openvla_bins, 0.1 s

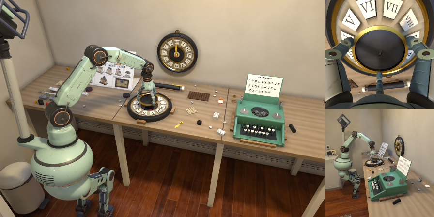R -96 -68 1745, 3 80 61, -48 -52 71, 125, tips 0 -70 147, 62 34 147, -61 34 147. Base. Camera 1858, -2 -80 -60

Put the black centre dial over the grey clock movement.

128 132 131 128 128 128 197 128 128 128 128 128 128 128 128 128 128 128 128
